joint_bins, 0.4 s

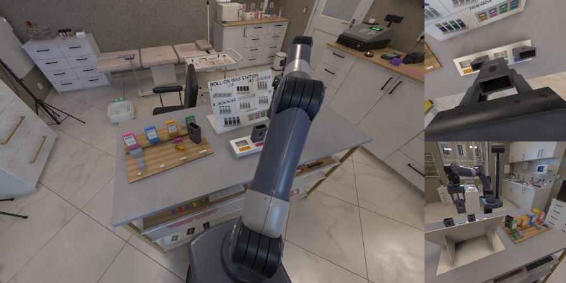R joints 39 50 32 0 98 -42, 526 -376 1152, 0 0 -100, 6 -100 0, 66. Torso joints 551. Base. Head -18 48. Camera 16 127 1576, 64 -21 -74, -32 -95 0

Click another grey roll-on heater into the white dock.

135 142 153 128 87 128 129 128 128 128 128 128 128
